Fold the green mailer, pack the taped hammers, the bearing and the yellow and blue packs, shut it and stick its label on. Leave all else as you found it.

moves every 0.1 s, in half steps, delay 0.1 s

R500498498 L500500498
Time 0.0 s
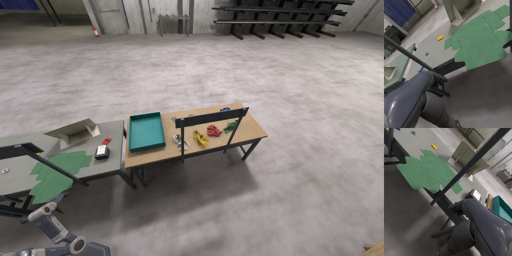C549 R270788299500600500446500584096t515488623i521606624m504606625r487607622l472604602e328789242 L171795260500600500554500416096t515512623i521394624m504394625r487393622l472396602e191801187

B500499498
B501496492
L502498498 B503492484
B505488477
B506484470
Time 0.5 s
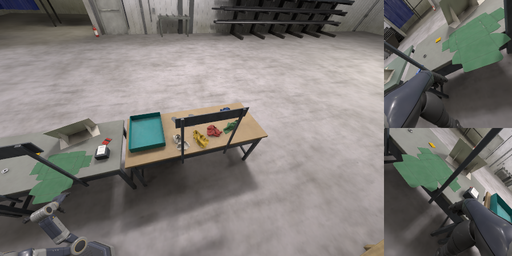C549 R275787300500600500449500586096t515488623i521606624m504606625r487607622l472604602e330789242 L175795264500600500551500414096t515512623i521394624m504394625r487393622l472396602e193801189

B506481462
B507477455
B509474449
L502498498 B510471443
B510468437
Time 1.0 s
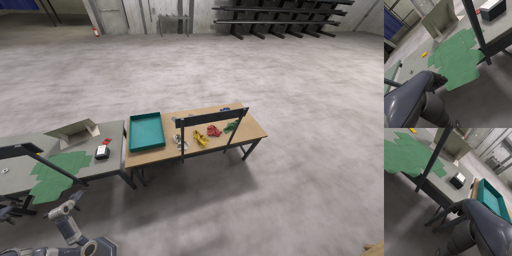C549 R304787305500600500464500593096t515488623i521606624m504606625r487607622l472604602e347789238 L200795286500600500536500407096t515512623i521394624m504394625r487393622l472396602e203801208

R502500498 B510465433
B511463429
B512462425
B512460422
B512459420
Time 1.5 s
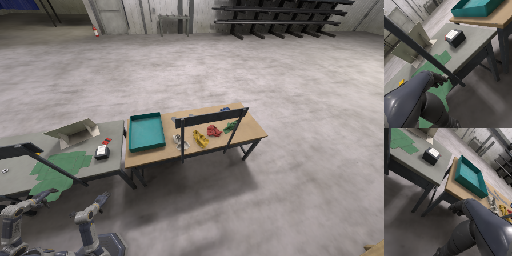C549 R352788302500600500491500600096t515488623i521606624m504606625r487607622l472604602e374789226 L246795312500600500509500400096t515512623i521394624m504394625r487393622l472396602e227801235

B512458419
B512458418
B512458418
B512458419
B512459421
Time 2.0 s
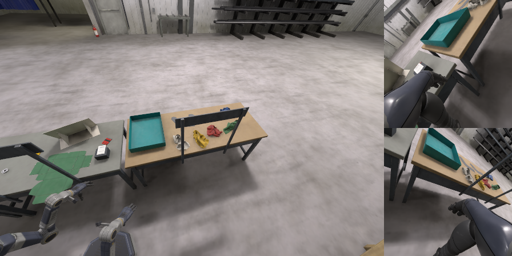C549 R398788284500600500519500598096t515488623i521606624m504606625r487607622l472604602e400789203 L300795324500600500481500402096t515512623i521394624m504394625r487393622l472396602e264801257

B512461424
B512463427
R496498499 B511464430
B510466434
B510469439
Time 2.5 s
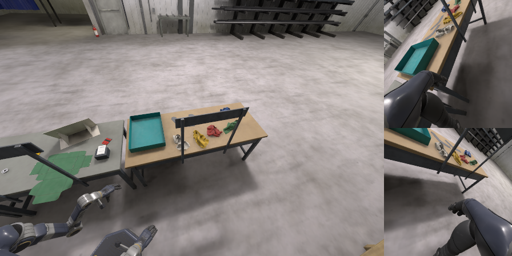C549 R442788251500600500549500587096t515488623i521606624m504606625r487607622l472604602e417789176 L361795319500600500451500413096t515512623i521394624m504394625r487393622l472396602e302801266

B509472445
B508475451
B507478458
B506482464
B505486471
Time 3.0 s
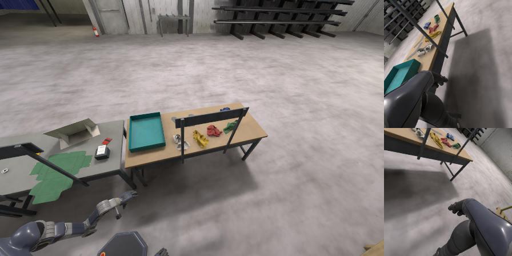C549 R463788224500600500565500576096t515488623i521606624m504606625r487607622l472604602e424789154 L396795307500600500435500424096t515512623i521394624m504394625r487393622l472396602e330801266

B504490479
B503493487
hold
B503499498
B507499497
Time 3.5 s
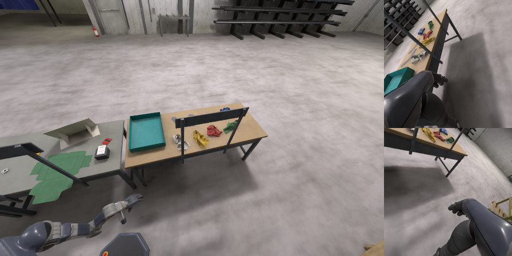C549 R468788216500600500569500572096t515488623i521606624m504606625r487607622l472604602e426789146 L406795302500600500431500427096t515512623i521394624m504394625r487393622l472396602e339801265

B514497493
B520496490
B526495487
B531494484
B537492481
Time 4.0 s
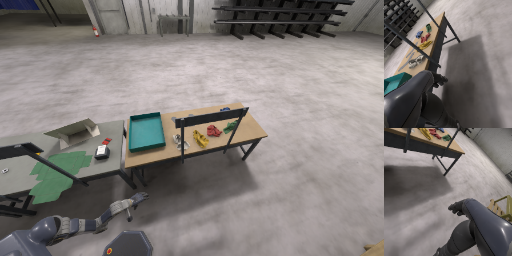C549 R475787217500600500571500570096t515488623i521606624m504606625r487607622l472604602e431789149 L416795305500600500429500430096t515512623i521394624m504394625r487393622l472396602e348801270

B541491479
B545490477
B549490475
B553489474
B556488472
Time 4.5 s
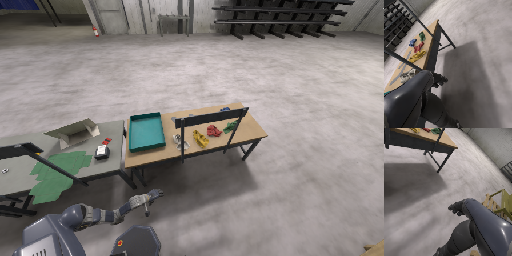C549 R499787219500600500577500563096t515488623i521606624m504606625r487607622l472604602e447789155 L448795313500600500423500437096t515512623i521394624m504394625r487393622l472396602e374801283

B558487471
B559487470
B560487469
B561487468
B561486469
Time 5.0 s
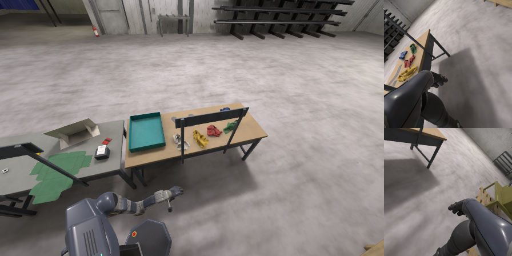C549 R528788220500600500584500554096t515488623i521606624m504606625r487607622l472604602e469789161 L488795318500600500416500446096t515512623i521394624m504394625r487393622l472396602e411801297

B561486469
B560487470
B558488471
B555488472
B552489473
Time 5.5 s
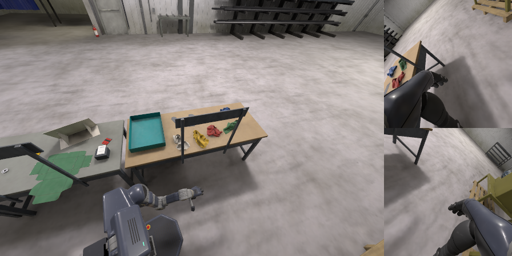C549 R558788216500600500590500544096t515488623i521606624m504606625r487607622l472604602e492789165 L530795319500600500410500456096t515512623i521394624m504394625r487393622l472396602e450801306

B548489475
B544490478
B540492480
B536493482
B531494484
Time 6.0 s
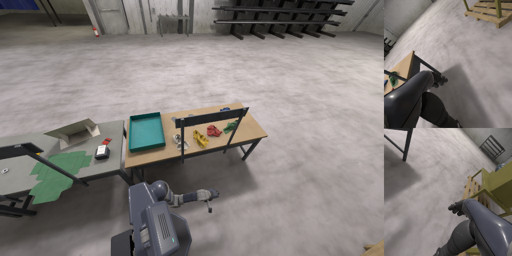C549 R579788211500600500593500536096t515488623i521606624m504606625r487607622l472604602e510789167 L561795316500600500407500464096t515512623i521394624m504394625r487393622l472396602e482801311

B525495487
B519496490
B513497494
B507499497
hold
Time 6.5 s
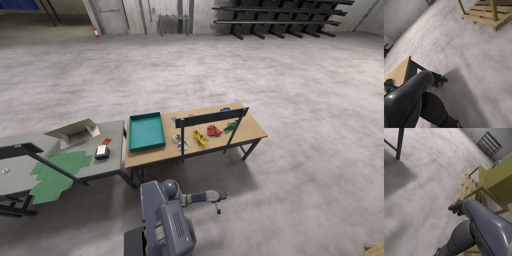C549 R589788208500600500595500532096t515488623i521606624m504606625r487607622l472604602e519789167 L574795314500600500405500468096t515512623i521394624m504394625r487393622l472396602e497801312

hold
hold
hold
hold
B501500500
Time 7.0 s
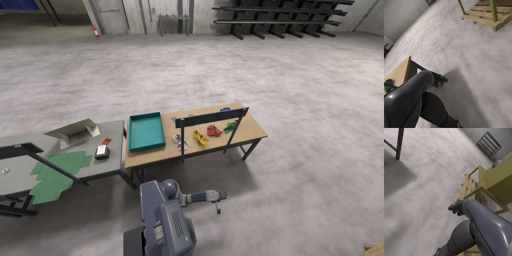C549 R589787209500600500595500532096t515488623i521606624m504606625r487607622l472604602e519789167 L574795314500600500405500468096t515512623i521394624m504394625r487393622l472396602e498801312

B504500500
B508500500
B513500501
B519499501
B523499501
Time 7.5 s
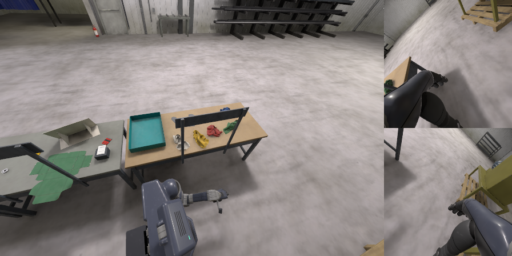C549 R593787210500600500595500532096t515488623i521606624m504606625r487607622l472604602e523789168 L578795316500600500405500468096t515512623i521394624m504394625r487393622l472396602e501801313

B527500502
B531500502
B536499502
B540499502
B543499502
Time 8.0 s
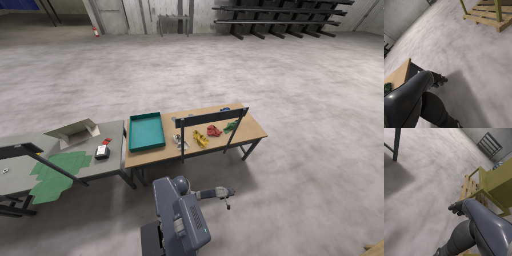C549 R609787216500600500594500533096t515488623i521606624m504606625r487607622l472604602e538789173 L594795322500600500406500467096t515512623i521394624m504394625r487393622l472396602e516801318

B546499502
B549499503
B552499503
B555499503
B558499503
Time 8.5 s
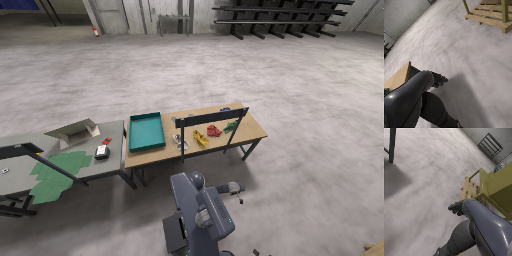C549 R636787226500600500594500534096t515488623i521606624m504606625r487607622l472604602e564789181 L619795331500600500406500466096t515512623i521394624m504394625r487393622l472396602e540801326

B559499503
B560499504
B562499504
B563498503
B563498503
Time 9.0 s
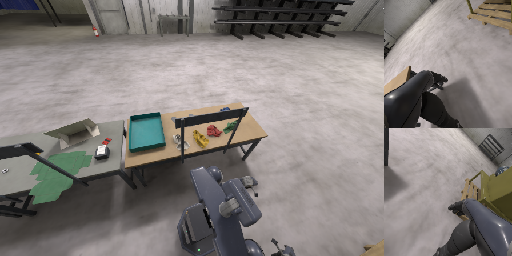C549 R668787238500600500594500535096t515488623i521606624m504606625r487607622l472604602e597789193 L650795343500600500406500465096t515512623i521394624m504394625r487393622l472396602e571801337

B563499504
B564499504
B563499503
B562499503
B560499503
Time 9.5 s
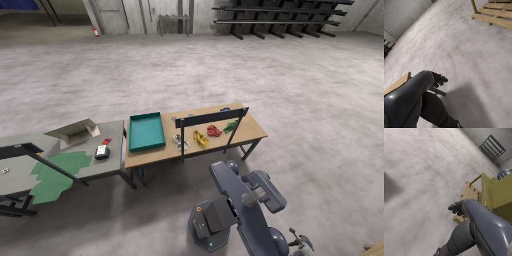C549 R702788251500600500593500536096t515488623i521606624m504606625r487607622l472604602e631789205 L683795356500600500407500464096t515512623i521394624m504394625r487393622l472396602e603801349

B559499503
B557499503
B554499503
B552499503
B549499503
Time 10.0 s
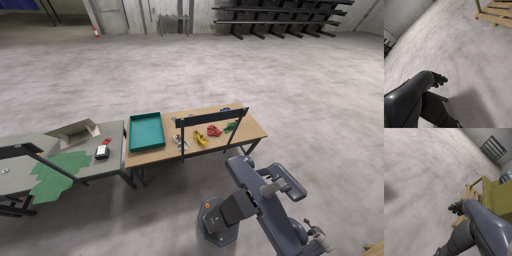C549 R732788264500600500593500537096t515488623i521606624m504606625r487607622l472604602e662789217 L711795368500600500407500463096t515512623i521394624m504394625r487393622l472396602e633801361

B546499503
B542499502
B539499502
B535499502
B531499502
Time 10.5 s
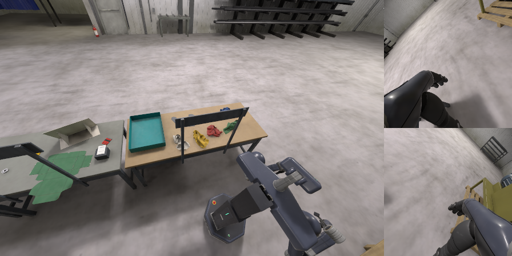C549 R755788273500600500592500538096t515488623i521606624m504606625r487607622l472604602e686789226 L733795378500600500408500462096t515512623i521394624m504394625r487393622l472396602e655801370

B526499501
B522500501
B517500501
B513500501
B508500501
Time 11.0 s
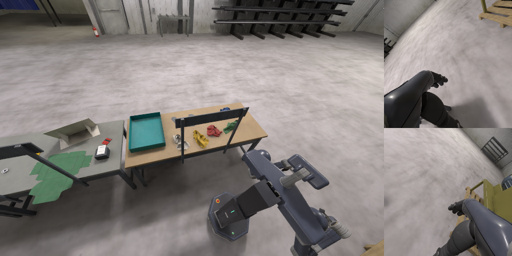C549 R767788279500600500592500539096t515488623i521606624m504606625r487607622l472604602e699789231 L744795383500600500408500461096t515512623i521394624m504394625r487393622l472396602e668801375

B504500500
B503500500
B506499500
B510499500
B515499501
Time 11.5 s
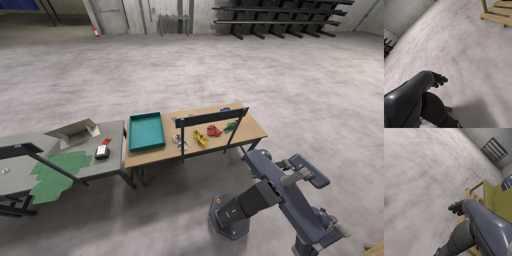C549 R769787279500600500592500539096t515488623i521606624m504606625r487607622l472604602e702789233 L747795384500600500408500461096t515512623i521394624m504394625r487393622l472396602e671801376

B520498501
B525497501
B529498501
B533498502
B537497502
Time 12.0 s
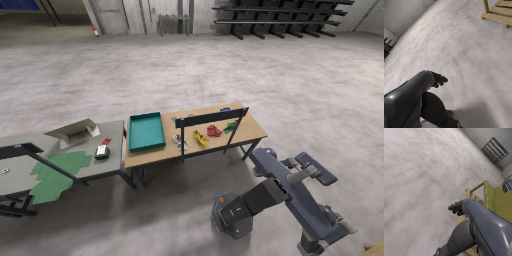C549 R782788284500600500592500539096t515488623i521606624m504606625r487607622l472604602e714789236 L760795388500600500408500461096t515512623i521394624m504394625r487393622l472396602e682801380

B541496502
B544496502
B547496502
B550496503
B553496503
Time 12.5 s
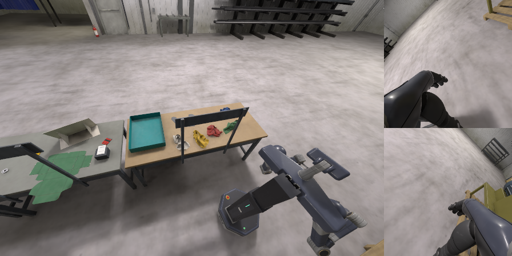C549 R805788293500600500592500540096t515488623i521606624m504606625r487607622l472604602e737789244 L782795397500600500408500460096t515512623i521394624m504394625r487393622l472396602e704801387

B555495503
B558495503
B560495503
B561495503
B561494503
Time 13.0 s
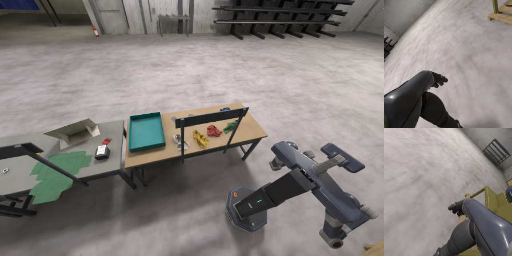C549 R836788305500600500591500541096t515488623i521606624m504606625r487607622l472604602e768789255 L811795408500600500409500459096t515512623i521394624m504394625r487393622l472396602e733801398

B562494503
B563495503
B563495503
B563495503
B563495503
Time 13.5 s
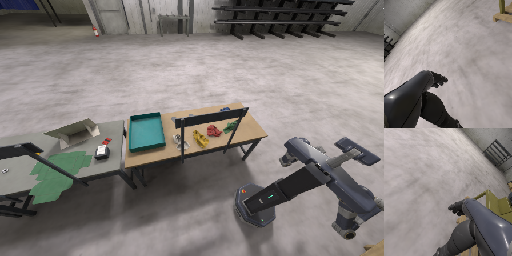C549 R869788317500600500591500542096t515488623i521606624m504606625r487607622l472604602e801789267 L843795421500600500409500458096t515512623i521394624m504394625r487393622l472396602e765801409

B561495503
B560495503
B558495503
B556495503
B554495502
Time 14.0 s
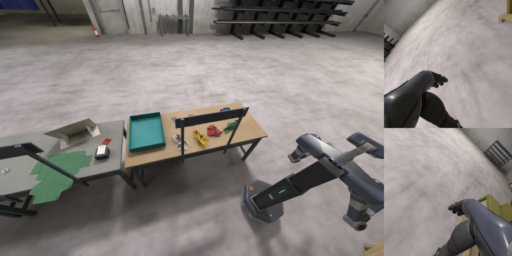C549 R901788331500600500590500543096t515488623i521606624m504606625r487607622l472604602e834789279 L874795433500600500410500457096t515512623i521394624m504394625r487393622l472396602e796801421

B551496502
B548496502
B545496502
B542496502
B538497502
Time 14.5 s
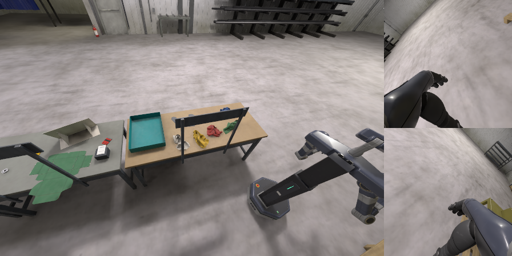C549 R927788341500600500590500544096t515488623i521606624m504606625r487607622l472604602e861789290 L899795444500600500410500456096t515512623i521394624m504394625r487393622l472396602e821801431

B535497502
B531497502
B526498502
B521498501
B517499500
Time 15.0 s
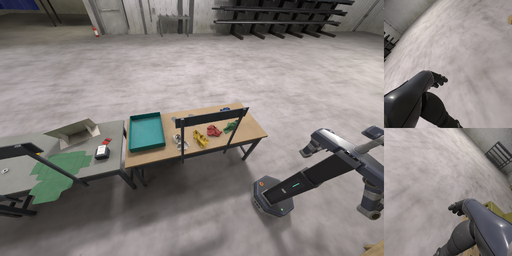C549 R943788348500600500590500544096t515488623i521606624m504606625r487607622l472604602e878789297 L915795451499600500410500456096t515512623i521394624m504394625r487393622l472396602e838801438

B513499500
B508499501
hold
B502500502
B505500504
